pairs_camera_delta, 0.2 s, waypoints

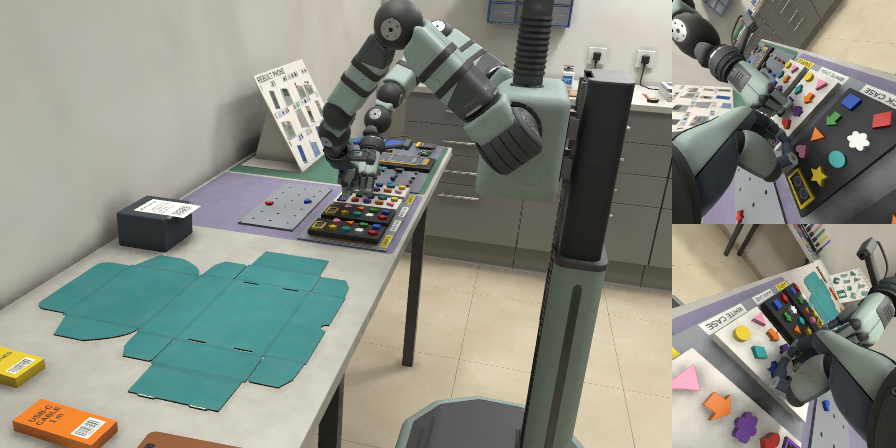R 81 -67 1666, -6 94 34, -28 32 -91, 0, tips 15 33 88, 17 41 89, 6 37 55, -8 35 49. L 30 -66 1579, -3 93 36, -28 34 -90, 0, tips 14 -33 90, 16 -42 91, 6 -37 57, -8 -35 51. Base. Camera 557, 4 -93 -36

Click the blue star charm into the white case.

R: position x=+2 y=+3 z=+3 rotation rx=+0.5 ry=+0.3 rz=-0.8 grip=+1 thumb thumb_x=+0 thumb_y=+5 thumb_z=+0 index index_x=+0 index_y=-3 index_z=+1 middle middle_x=+0 middle_y=+0 middle_z=-1 ring ring_x=+0 ring_y=+0 ring_z=+0 | L: position x=-2 y=+1 z=+0 rotation rx=+0.0 ry=+0.0 rz=-0.1 thumb thumb_x=+1 thumb_y=-3 thumb_z=-1 index index_x=+0 index_y=+2 index_z=-1 middle middle_x=+0 middle_y=+0 middle_z=+0 ring ring_x=+0 ring_y=+0 ring_z=+0 | base forward=+0 left=+0 turn_left=+0.0
